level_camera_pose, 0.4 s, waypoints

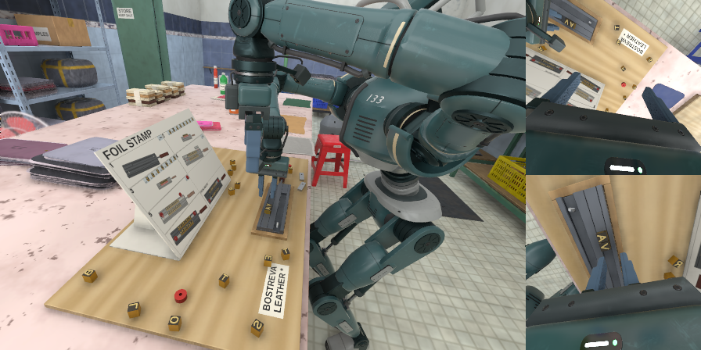R 36 401 616, 0 100 -1, -98 0 18, 25. L -12 172 406, 0 100 0, 9 0 -100, 110. Base. Camera 480, 3 48 88, 100 -6 0
R509600404500600499402500518025 L497543351500600500509500400110 B500500500

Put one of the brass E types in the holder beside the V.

R493597435499600500400499501032 L497543352
